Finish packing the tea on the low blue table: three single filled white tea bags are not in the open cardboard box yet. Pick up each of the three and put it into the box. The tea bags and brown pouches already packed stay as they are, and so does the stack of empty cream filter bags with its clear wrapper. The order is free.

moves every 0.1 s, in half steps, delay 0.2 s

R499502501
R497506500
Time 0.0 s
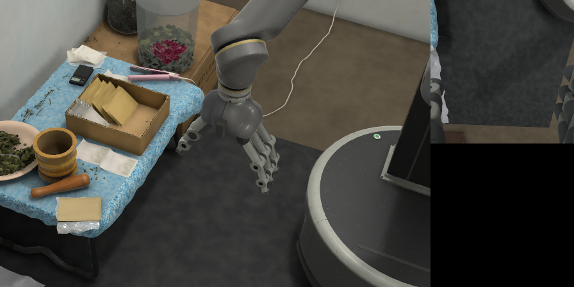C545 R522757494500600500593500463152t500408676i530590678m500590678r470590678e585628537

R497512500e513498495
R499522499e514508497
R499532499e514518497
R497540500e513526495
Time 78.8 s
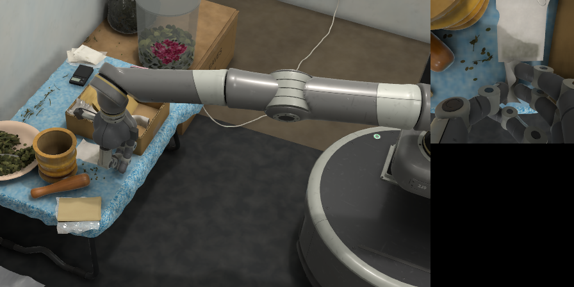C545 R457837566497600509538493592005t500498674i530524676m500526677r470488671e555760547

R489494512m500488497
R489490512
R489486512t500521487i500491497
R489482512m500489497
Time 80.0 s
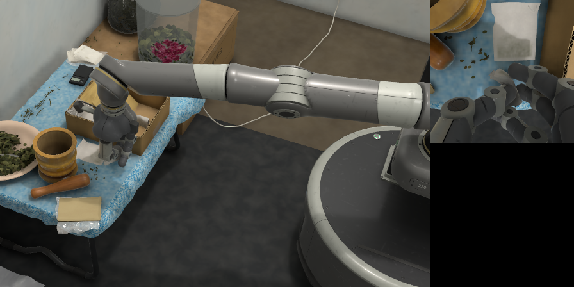C545 R457833567496600509537493592000t500506671i530516675m500528677r470488671e555757548

hold
R490504502
R490504505
hold
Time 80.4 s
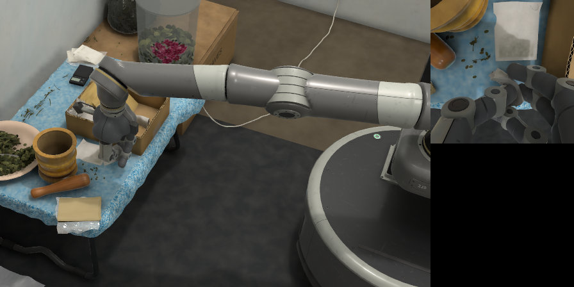C545 R457833567496600509537493593000t500507670i530514674m500528677r470488671e555757547

hold
R490496502
R492488503497500500500
R493476502
R493464502494500500500
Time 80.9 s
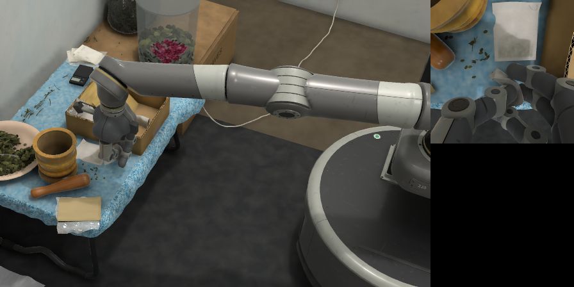C545 R457833567496600509537493593000t500507670i530514674m500528677r470488671e555757548

R493450502492500500500
R493444505492500500500
R493450505493500499500
R493462505496500499500
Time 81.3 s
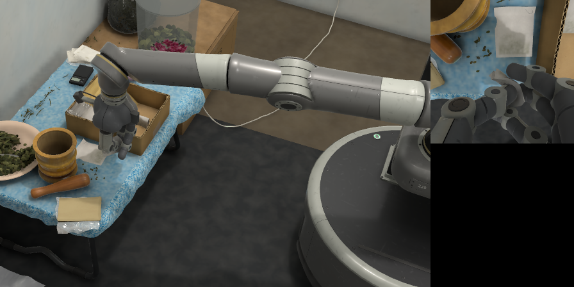C545 R457824567496600505537497593000t500507670i530514674m500528677r470488671e556751548

R492482503497500500500
R492494500
hold
hold
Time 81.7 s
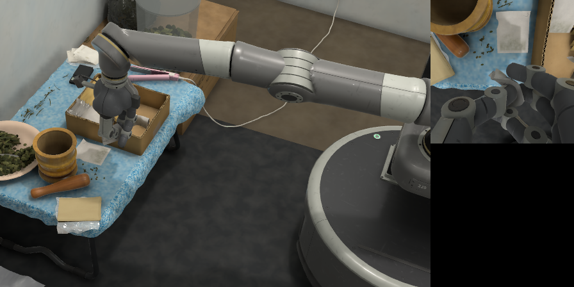C545 R457815567495600501537501593000t500507670i530514674m500528677r470488671e556748550

hold
hold
R491500516499520499500
R491498530497542500500
R493500546494560503500
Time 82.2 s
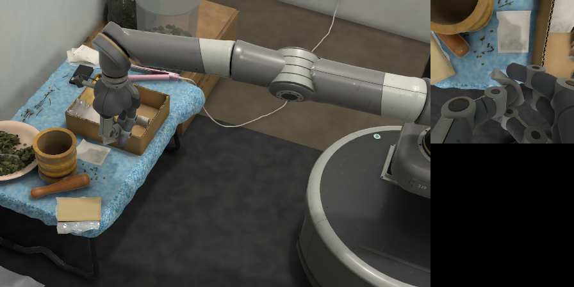C545 R457815567495600501537501593000t500507670i530514674m500528677r470488671e556747550

R491494551493572505500
R492496558493578502500
R492496558494578503500
R491496557494578503500
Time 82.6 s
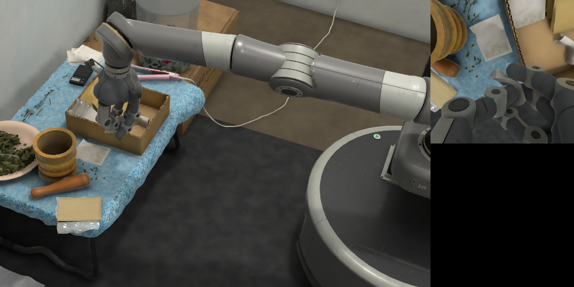C545 R458814576493600500572505569000t500508670i530514674m500528677r470488671e557748555

R491494557496578504500
R494500565497578503500
R495506579502576504500
R499538592506566503500
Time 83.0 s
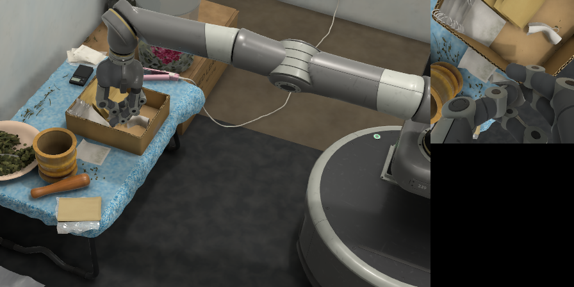C545 R457813584490600498598510516000t500508670i530513674m500529678r470488671e558749560

R504574599508550500500
R510606599511528497500t500508494
R492504503499492499500t500505498m500474494
R492504506
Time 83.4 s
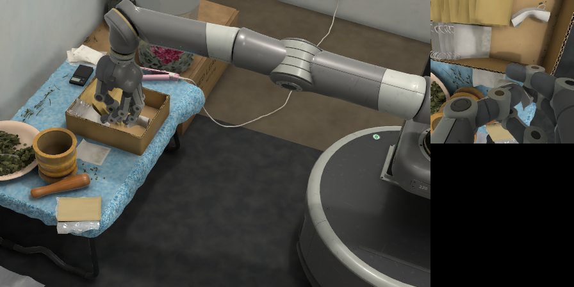C545 R455814586486599498594513470000t500515664i530513674m500537679r470488671e558749560

R491506510t500505497
R492508514
R493508510504496498500t500504498
R493508505
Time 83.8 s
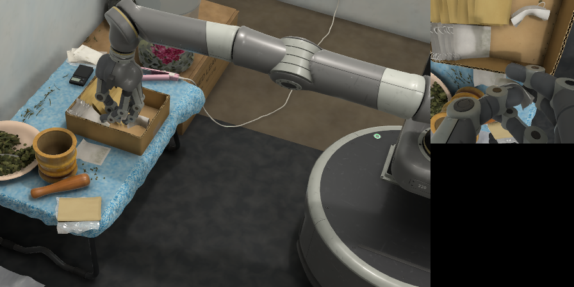C545 R455814586486599496595513471000t500515665i530513674m500537679r470488671e558748561

R492506503
R493506502
R493506507t500504497
R495504523503500500500
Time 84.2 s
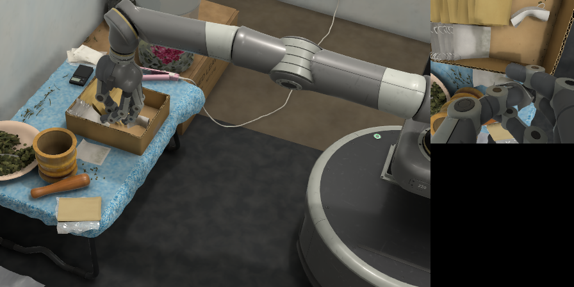C545 R455814586486599498595513472000t500515665i530513674m500534679r470488671e558747559

R499502543506502500500
R504504566510504498500
R506512585511504500500
R508534589511502497500
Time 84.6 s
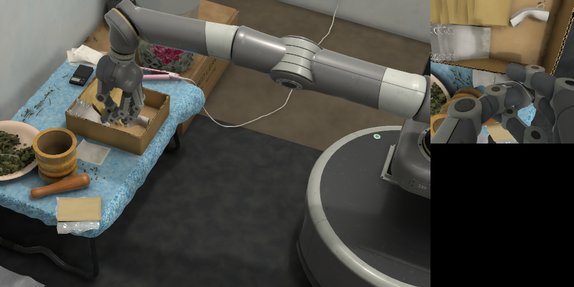C545 R456814586486599498595513471000t500514666i530513674m500533679r470488671e558746559

R509556587511500497500
R513580586
R490506505500500500500t500500502
Rt500499505
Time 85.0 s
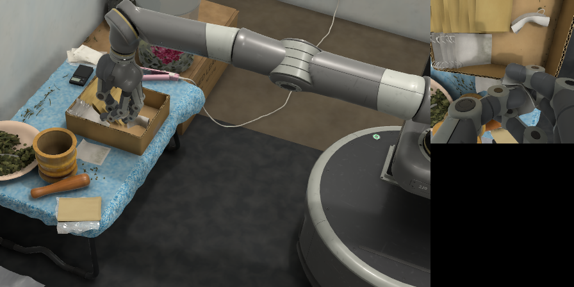C545 R455815588485599500594514468000t500518661i530513674m500535679r470488671e558749561

Rt500501502
R486504498
R484500482
R487502485
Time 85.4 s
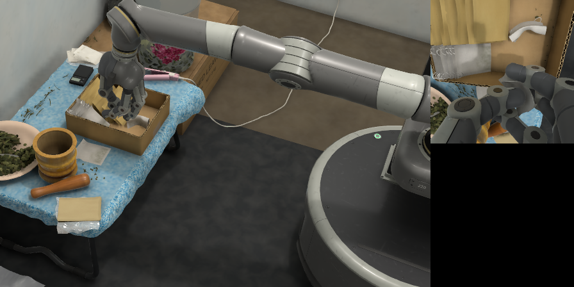C545 R456816593486599500593513464000t500517662i530513674m500534680r470488671e558748562

hold
R490502502
R492504506
R493504507
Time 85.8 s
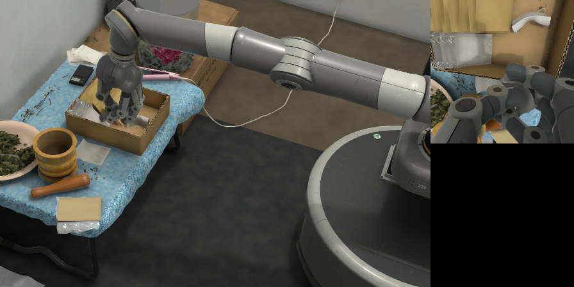C545 R455815588485599500594514468000t500517663i530513674m500534680r470488671e558747559

R493504507
hold
Rt500501501
R490502502
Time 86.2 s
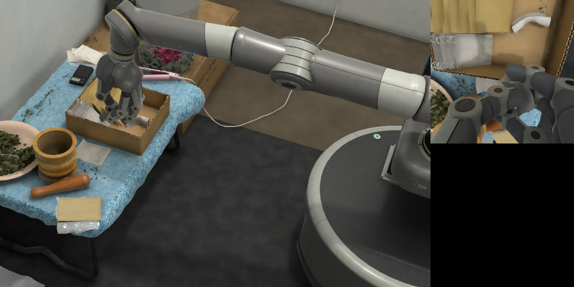C545 R455815589485599500594514468000t500517662i530513674m500534680r470488671e558747560

hold
hold
hold
hold
